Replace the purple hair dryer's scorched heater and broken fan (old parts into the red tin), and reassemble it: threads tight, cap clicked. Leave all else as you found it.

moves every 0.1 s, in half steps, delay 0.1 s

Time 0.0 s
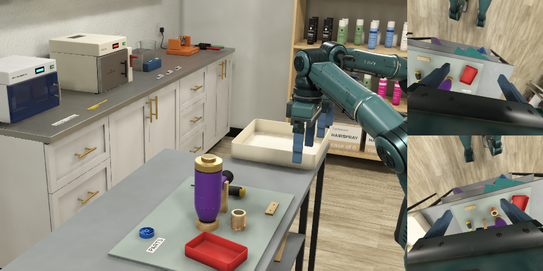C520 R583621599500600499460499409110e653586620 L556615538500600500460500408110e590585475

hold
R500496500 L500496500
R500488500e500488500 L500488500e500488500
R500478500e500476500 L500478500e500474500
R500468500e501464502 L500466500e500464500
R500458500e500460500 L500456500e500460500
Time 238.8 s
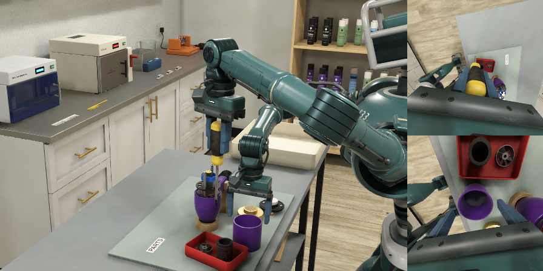C520 R530682577500600500407500538096e561614645 L505608523500600499429500570029e551569466

R500530500
R500516500
hold
hold
R500500500500500500494
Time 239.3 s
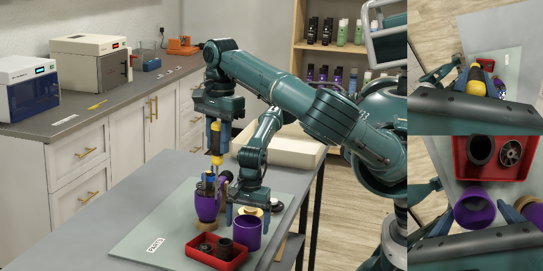C520 R530688577500600500407500538096e561618644 L505608523500600499429500570029e551569466

hold
hold
R500500500500500500494
hold
R500500500500500500494
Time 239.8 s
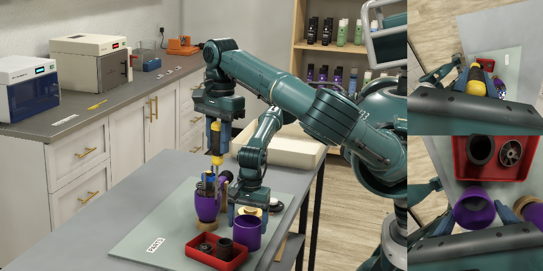C520 R530688577500600500407500538084e561618644 L505608523500600499429500570029e551569466

hold
R500500500500500500494
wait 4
R502474499
R502444499
R500414500
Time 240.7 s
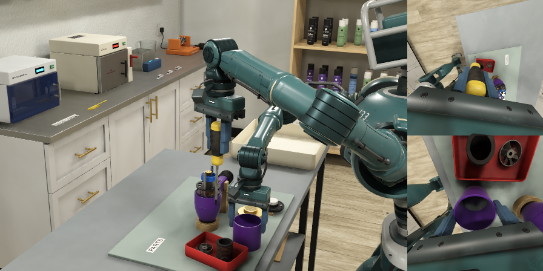C520 R530686577500600500407500538081e561617644 L505608523500600499429500570029e551569466

R501394502
R499384503502500499500
R499382503
R492384507
R480390518
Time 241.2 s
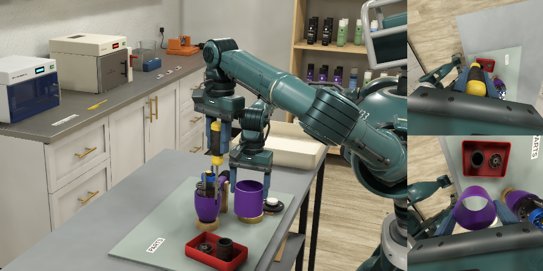C520 R530658577500600500407500538081e561602646 L505608523500600499429500570029e551569466

R459410538
R439434559
R423460572
R418482579
R422494575
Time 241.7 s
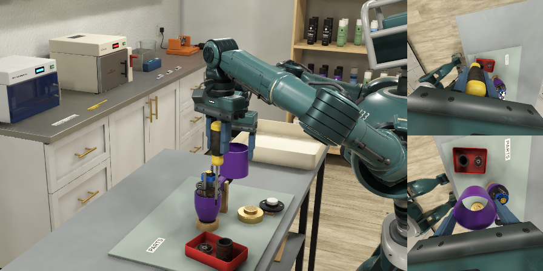C520 R517636589501600500407501538081e563592647 L505608523500600499429500570029e551569466

R433502564
R456524540
R478550519
R493564504
R498564501
